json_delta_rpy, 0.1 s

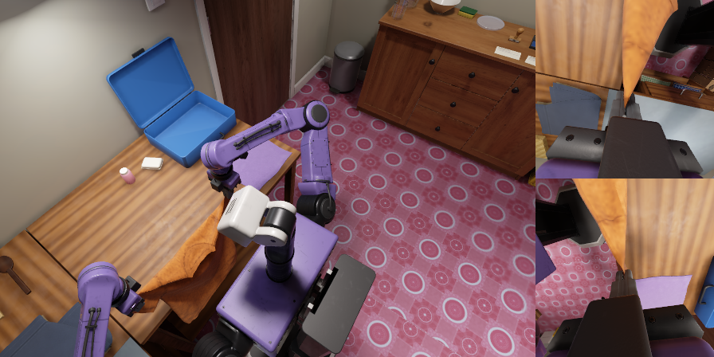R 349 -148 217, -1 0 -100, 100 2 -1, 3. L 342 271 216, -1 0 -100, -100 -2 1, 6. Base. Camera -74 196 1085, 33 -45 -83, -83 -56 -3

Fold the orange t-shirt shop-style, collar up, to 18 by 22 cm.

{"right": {"position": {"x": 13.1, "y": 0.0, "z": -7.4}, "grip": 0.05}, "left": {"position": {"x": 13.0, "y": 0.5, "z": -7.3}, "grip": 0.03}}
